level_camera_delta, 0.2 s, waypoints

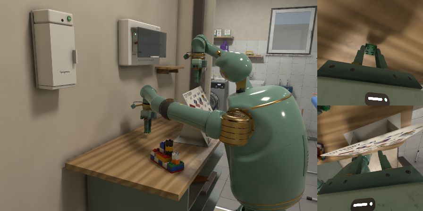R 228 133 1411, 1 100 0, 44 0 90, 45. L -52 409 1319, -1 100 0, 32 0 95, 31. Base. Camera 1276, 0 20 98, 100 -2 0

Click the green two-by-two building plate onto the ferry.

R499500499500500500500 L508471469500510499469 B500500500
